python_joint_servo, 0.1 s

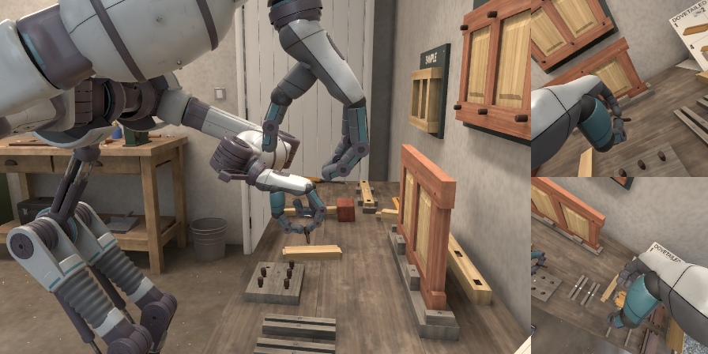R joints 112 73 -60 96 88 -99 22, 658 -502 377, -39 5 -92, 92 2 -39, 70, tips 22 13 153, 33 103 155, 9 104 154. L joints 95 13 -87 116 9 -99 93, 644 -195 145, 35 -10 -93, -94 0 -35, 0, tips 24 -43 134, 28 -69 136, 9 -56 78. Torso joints 413. Base. Camera 709 -1045 466, -18 96 -22, 98 18 -2
right.servo_j([1.955, 1.270, -1.045, 1.671, 1.531, -1.730, 0.389])
right.gripper.move(0.070)
right.move_thumb(0.022, 0.013, 0.153)
right.move_index(0.033, 0.103, 0.155)
right.move_middle(0.009, 0.104, 0.154)
left.servo_j([1.660, 0.228, -1.515, 2.031, 0.165, -1.734, 1.616])
left.gripper.move(0.000)
left.move_thumb(0.024, -0.043, 0.134)
left.move_index(0.028, -0.069, 0.136)
left.move_middle(0.009, -0.056, 0.078)
torso.move(0.413)
base.move(0.000, 0.000, 0.000)

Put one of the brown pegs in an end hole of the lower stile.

right.servo_j([1.953, 1.270, -1.046, 1.671, 1.531, -1.728, 0.389])
right.move_index(0.034, 0.103, 0.155)
left.servo_j([1.622, 0.230, -1.464, 2.004, 0.130, -1.751, 1.718])
left.move_thumb(0.026, -0.054, 0.129)
left.move_index(0.029, -0.059, 0.131)
torso.move(0.414)
